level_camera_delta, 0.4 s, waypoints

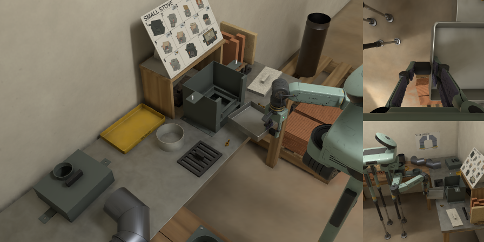R 371 1189 1111, 2 100 -2, -65 2 76, 35. Base. Camera 1266, -3 71 71, 100 4 0

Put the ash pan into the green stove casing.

R495538515502482501490 B500500500
